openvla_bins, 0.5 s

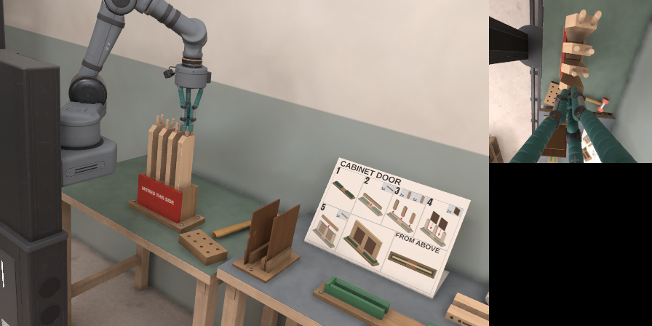R -187 -118 1517, -11 93 35, -24 -36 90, 8. Base. Camera 1503, 12 -93 -34

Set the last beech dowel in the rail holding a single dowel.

128 127 127 128 128 127 44 128 128 128
